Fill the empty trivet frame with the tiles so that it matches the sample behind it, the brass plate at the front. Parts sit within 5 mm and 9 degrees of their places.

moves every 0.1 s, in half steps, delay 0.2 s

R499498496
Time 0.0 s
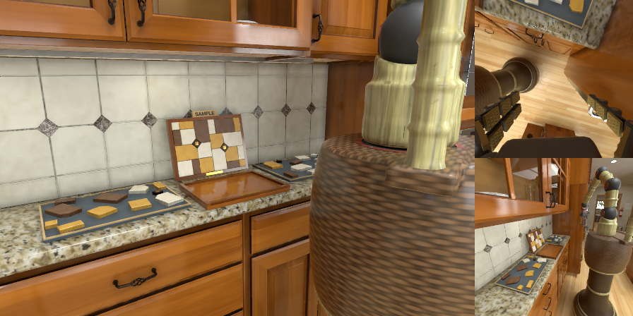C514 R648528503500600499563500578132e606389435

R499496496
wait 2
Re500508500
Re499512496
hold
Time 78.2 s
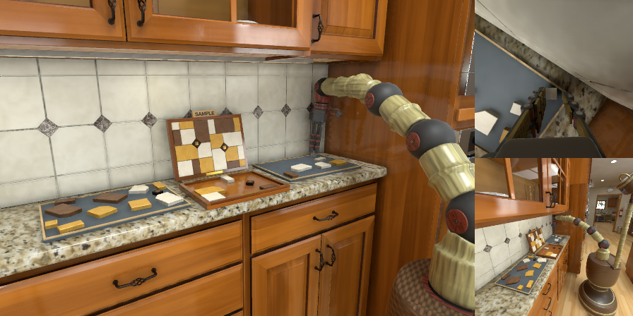C514 R590576608490599504540500592036e619514503

hold
R501498496
hold
R498498492
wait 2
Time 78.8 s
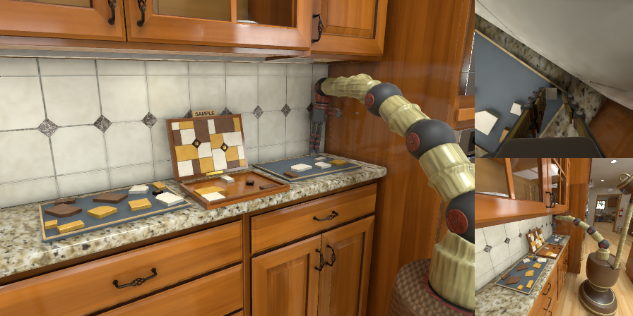C514 R590576608490599504540501592036e619515503

hold
hold
R501496496
R499502494
R498508492502502500500
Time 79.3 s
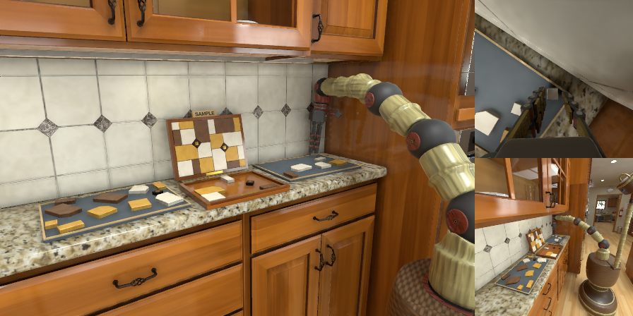C514 R590576608490599504540501592036e619514503

R498512492
R499512494500502500500
R501512496
R501506498
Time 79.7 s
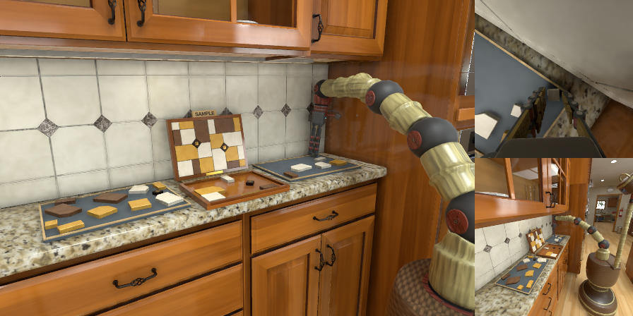C514 R589578607491599504540500591036e618513501

R501500496
hold
hold
R501496496502500500487
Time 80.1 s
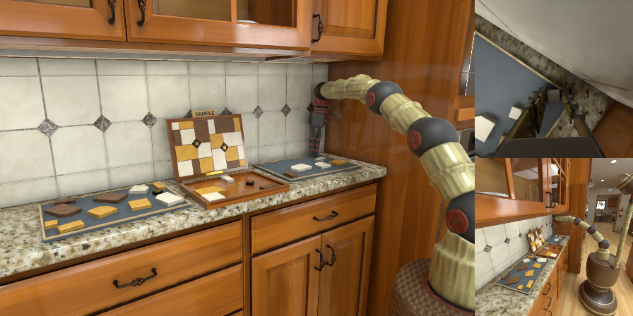C514 R589580607491599504541500591036e618513502

hold
hold
hold
R500496498
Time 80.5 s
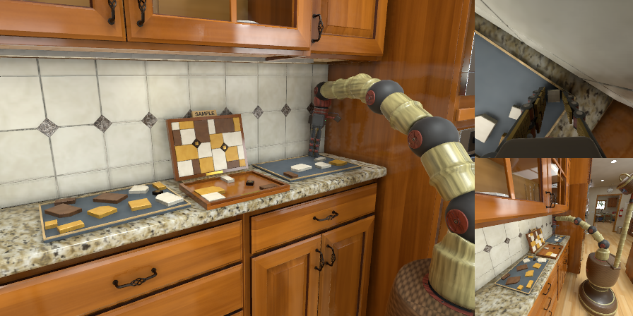C514 R589580607491599505541500591036e618512501

hold
hold
hold
R501494496500500502495
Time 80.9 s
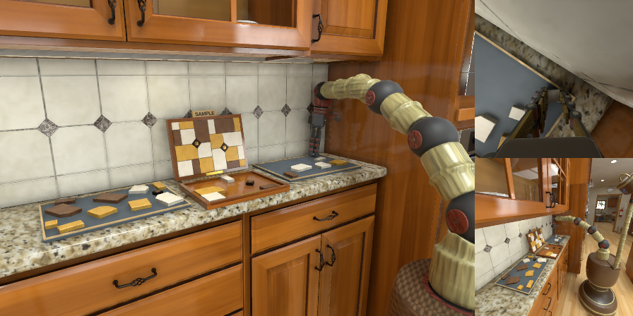C514 R589580607491599504541500591026e618513501

R501484496
R501474496
R495466489500502500500
R491466478
R481472461500504500500
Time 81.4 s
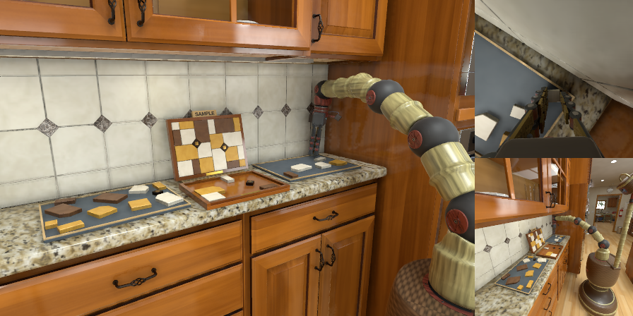C514 R589578607490599505541500591026e619512501

R472482443500506500500
R462490423500508500500
R452492408500508500500
R446494400500510500500
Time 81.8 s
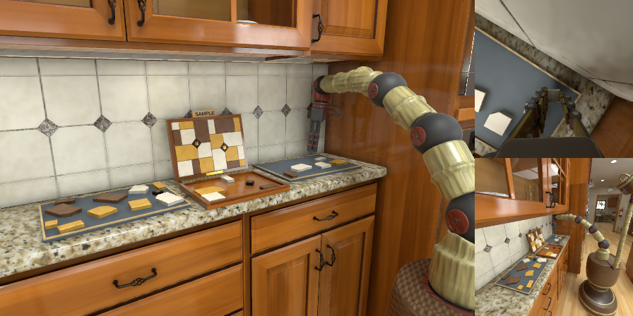C514 R586573601490599505544500590026e618505495

R444496398498512500500
R444496398498512500500
R442496399498510500500
R440496399498510500500
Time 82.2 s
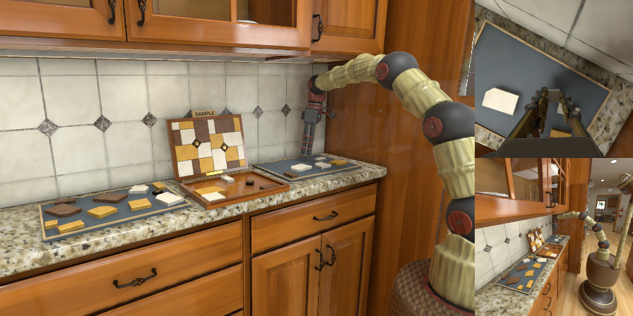C514 R575573582491599506550499587026e615492478

R436496400498510500500
R434496402498510500500
R432496403498510500500
R431496405498512500500
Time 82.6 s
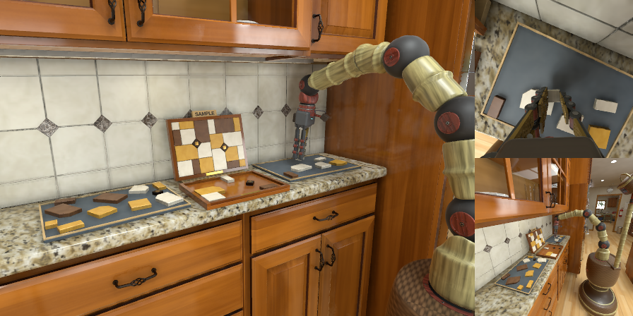C514 R563573562491599507556499583026e613484464

R429494408498512500500
R426496410498510500500
R422496413498510500500
R419498416499510502500
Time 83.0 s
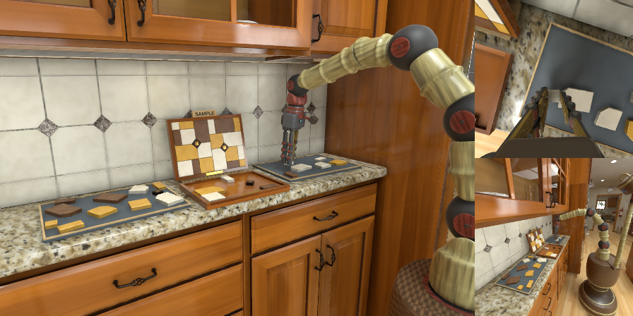C514 R548573543492599507563499578026e611480453

R416496421500512502500
R414496423499512502500
R409496427498510500500
R407498433498510500500
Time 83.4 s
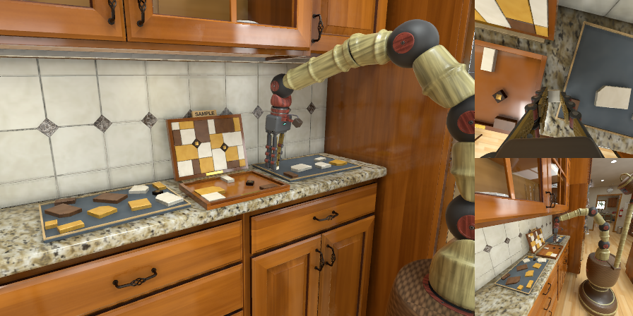C514 R532573526493599508569499573026e607479446

R404498438500510502500
R401496445499510502500
R398494450499510502500
R395496457499512502500
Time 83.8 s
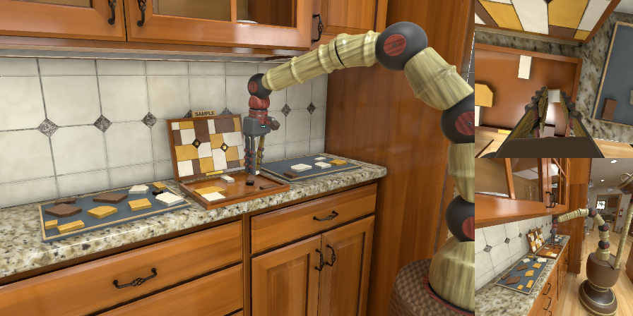C514 R512573512494599508574499567026e598481443

R395498463500512502500
R392498470500510502500
R392498476500510502500
R397498483499510502500
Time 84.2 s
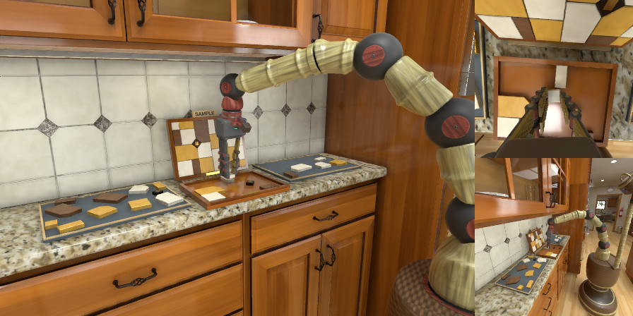C514 R490573503494599509579499561026e584487444

R409498488499510502500
R427498494
R446500496500504502500
R465500500500504502500
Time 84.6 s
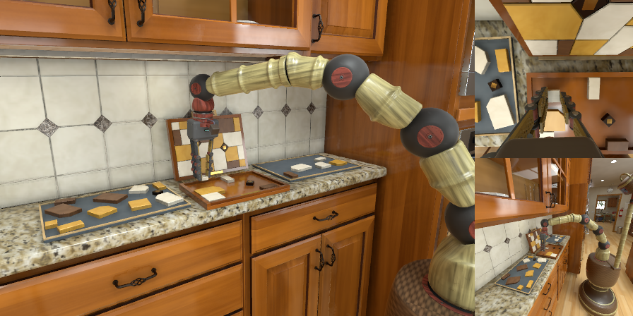C514 R469573499495600509583499555026e568499447

R482500500
R494498499
hold
hold
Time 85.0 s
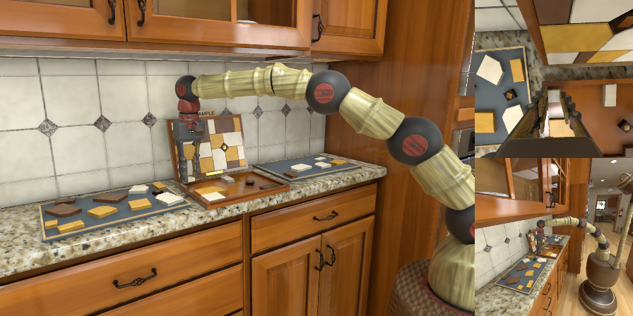C514 R460574499495599509585500553026e560506448

hold
hold
R504496501
R505496505
hold
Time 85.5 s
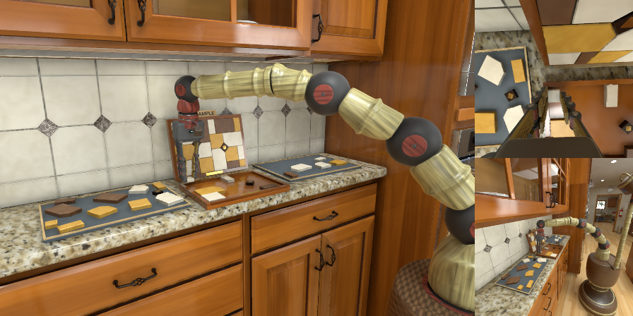C514 R459574498495599509585500553026e559507448

R505496503
hold
hold
hold
R506500499
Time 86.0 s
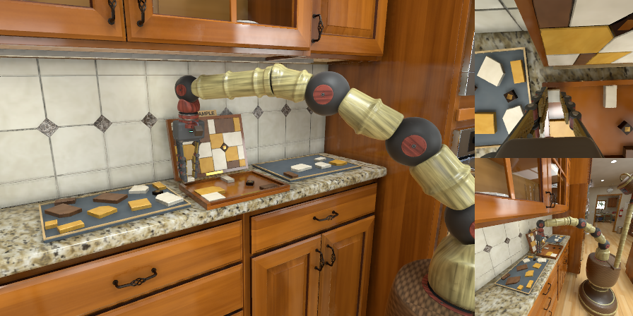C514 R460574499495599509585500553026e560507449

R506502499
R506506499
R504506499
R502510500
R500510502
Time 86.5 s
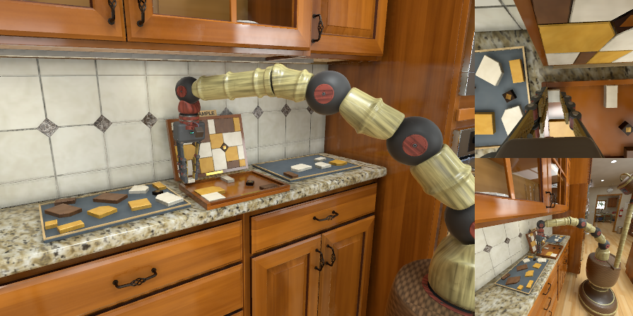C514 R460575499495599509585500553026e560506449

R500508502
R500502502
hold
hold
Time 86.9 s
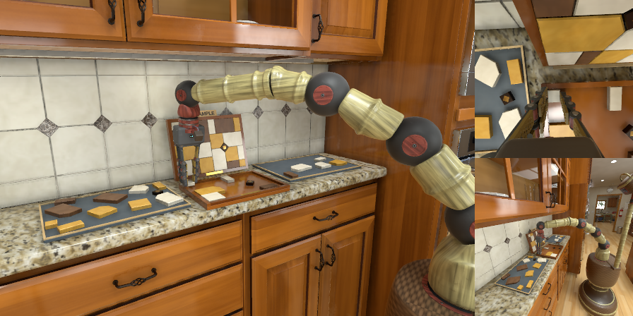C514 R460578499495599509585500553026e559507449

hold
hold
R504496499500502500510
R504496499500502500507
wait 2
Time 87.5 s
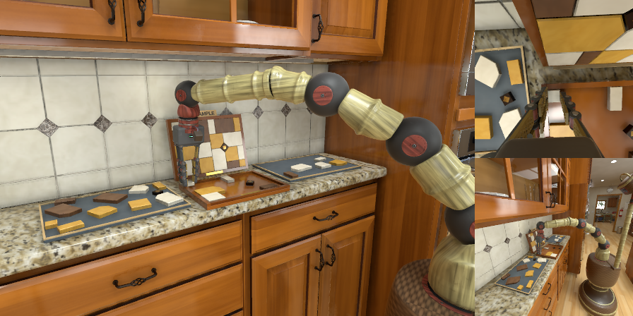C514 R459577499495599509585500552026e559507449

hold
hold
hold
R502488500
R502480500
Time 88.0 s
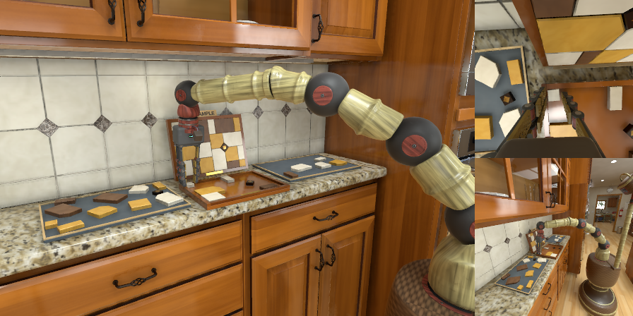C514 R459577499495599509585500552033e559507449

R501476494500498500500
R498482484498494500510
R492486467498490499500
R485486454497488497521
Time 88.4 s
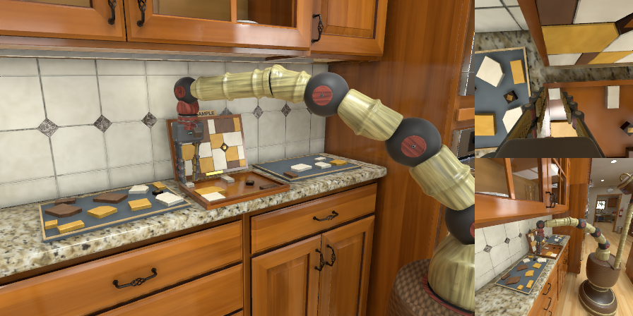C514 R459574498495599509585500553033e559507449

R477488436495484497500
R474490424493480496531
R473496420493478496500
R475502426493480496500
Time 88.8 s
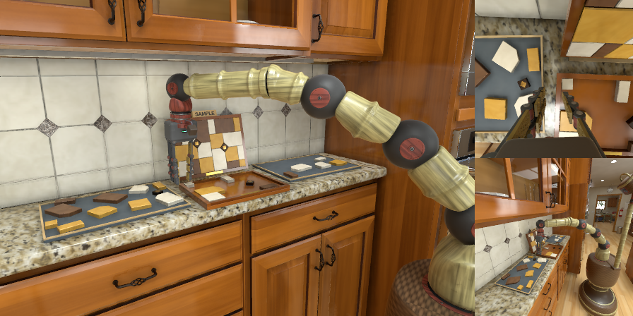C514 R455573488496600506579500561040e556509446

R480510439495484497500
R487514452495488497500
R493510469498492499500
R498506482498496499500
